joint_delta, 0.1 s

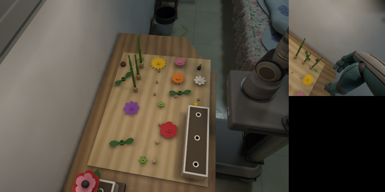R joints 37 -8 6 79 17 76 -20, 410 -130 455, 1 6 -100, 99 -15 0, 38, tips 13 15 105, 18 65 106, 3 66 105. Torso joints 573. Base. Camera 411 587 878, 16 -51 -85, -98 -18 -7

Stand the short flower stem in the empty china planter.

R453581580357401529693493t500502500i500496500m500495500 B500500500
